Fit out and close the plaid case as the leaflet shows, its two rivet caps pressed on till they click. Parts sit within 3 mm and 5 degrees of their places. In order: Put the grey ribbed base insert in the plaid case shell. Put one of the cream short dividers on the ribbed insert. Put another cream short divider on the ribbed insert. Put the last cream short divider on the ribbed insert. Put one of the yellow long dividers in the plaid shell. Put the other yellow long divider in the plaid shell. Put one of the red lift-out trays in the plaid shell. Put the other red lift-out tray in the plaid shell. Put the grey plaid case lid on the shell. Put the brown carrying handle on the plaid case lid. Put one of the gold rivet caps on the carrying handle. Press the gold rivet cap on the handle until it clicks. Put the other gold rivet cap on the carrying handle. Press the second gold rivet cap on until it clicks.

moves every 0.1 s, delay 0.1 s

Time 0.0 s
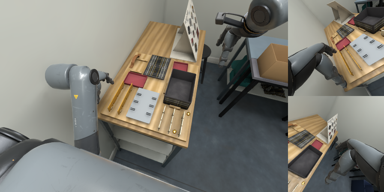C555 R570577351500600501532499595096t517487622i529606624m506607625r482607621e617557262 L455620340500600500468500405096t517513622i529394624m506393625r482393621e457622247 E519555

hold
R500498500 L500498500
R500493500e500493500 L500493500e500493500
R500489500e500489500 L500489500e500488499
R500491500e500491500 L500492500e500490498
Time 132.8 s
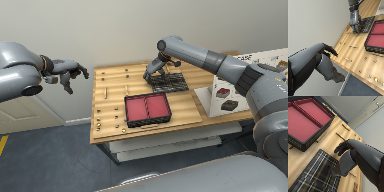C555 R517643380517598504403517485059t517509624i527584625m506584625r487540567e582574315 L433605341500600500462500407049t517498624i528410624m506456575r487460567e374539243 E487555

L453503503500511500500
L462506502500510500500
L474509501500507500500
L485509501
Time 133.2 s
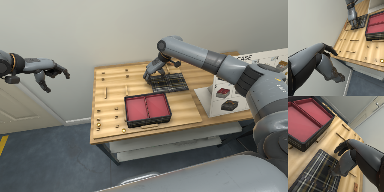C555 R517643380517599504403517485059t517509624i527584625m506584625r487540567e583574315 L410606342501600500445501416049t517498624i528410624m506456575r487460567e374537239 E487555

L494505500500501501500
hold
hold
hold
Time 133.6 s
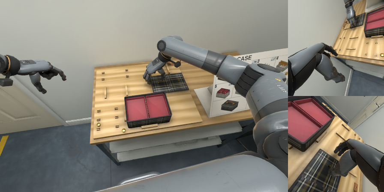C555 R517643380517599504403517485059t517509624i527584625m506584625r487540567e583574315 L406609342500600500443501418049t517498624i528410624m506456575r487460567e374538239 E487555

R500508500
R500516501
R500518501
R500515500
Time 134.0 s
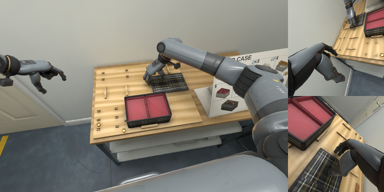C555 R517647381517599504403517485059t517509624i527584625m506584625r487540567e581576315 L406609342500600500443500418049t517498624i528410624m506456575r487460567e374538240 E487555

R500509499
hold
hold
Rt500502500i500498500m500497500
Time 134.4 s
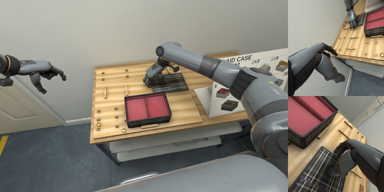C555 R517651380517599504403517485059t517509624i527584625m506584625r487540567e580578315 L406609342500600500443500418049t517498624i528410624m506456575r487460567e374538240 E487555

Rt500504500i500495500m500495500
Rt500504500m500495500
Rt500504500i500495500m500495500
Rt500504500i500495500m500495500
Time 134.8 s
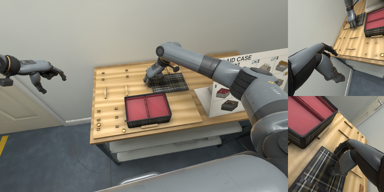C555 R517651380517599504403517485050t517513624i527580625m506580625r487540567e580578315 L406609342500600500443500418049t517498624i528410624m506456575r487460567e374538239 E487555

Rt500504500i500495500m500495500
Rt500504500i499494500m500495500
Rt500499500i499494500m500500499
Rt500504499i500499499m500498499
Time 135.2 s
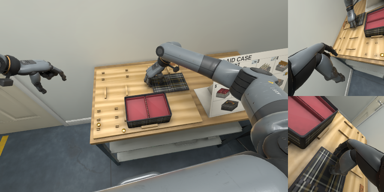C555 R517651380517599504403517485043t517515624i526574625m506575625r487540567e580578315 L406609342500600500443500418049t517498624i528410624m506456575r487460567e374538239 E487555

Rt501509499i500498499m500497499r500500498
Rt501513498i500497499m500495499r500500497
Rt501511499i500495499r500500497
Ri500494499m500494499r500500497
Rr500500497
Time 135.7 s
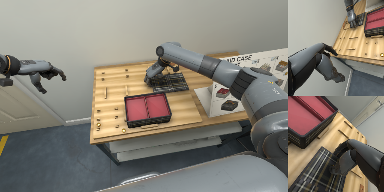C555 R517651380517599504403517485042t517517623i526575625m506575624r487540565e580578314 L406609342500600500443500418049t517498624i528410624m506456575r487460567e374538239 E487555

Rr500500497
R500498500
R500491500t500511499r500500497
R500482500
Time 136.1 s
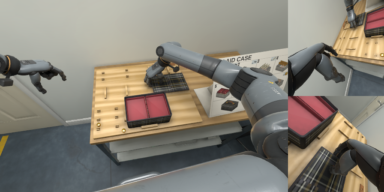C555 R517651380517599504403517485042t517516624i526574624m506574624r487540561e580578314 L406609342500600500443500418049t517498624i528410624m506456575r487460567e374538239 E487555

R499473498
R497467494r500501498
R492462488
R487460480e513482500
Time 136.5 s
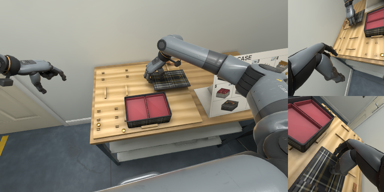C555 R517642380517599504403517485042t516516624i526574624m506574624r487540558e584574314 L406609342500600500443500418049t517498624i528410624m506456575r487460567e374538239 E487555

R482463473r500502499e512484499
R478469467
R475478463
R474484461
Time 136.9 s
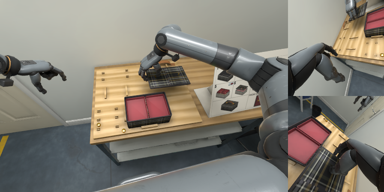C555 R510626370517599504403517485042t516516624i526574624m506574624r486542556e589568313 L406609342500600500443500418049t517498624i528410624m506456575r487460567e374538240 E487555

R473490460
R472495459 L500500500
R472500458
R473505459
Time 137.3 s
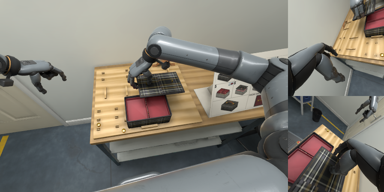C555 R497620350517599504403517485042t516516624i526574624m506574624r486543556e590568313 L406609342500600500443500418049t517498624i528410624m506456575r487460567e374538240 E487555

R475510463
R479513469
R486514479
R493513489t502511499
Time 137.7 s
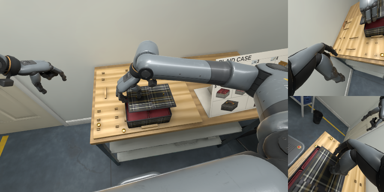C555 R486624334517598504403517485042t516516624i526574624m506574624r486543556e587573313 L406609342500600500443500418049t517498624i528410624m506456575r487460567e374538240 E487555

R497508495
hold
hold
hold
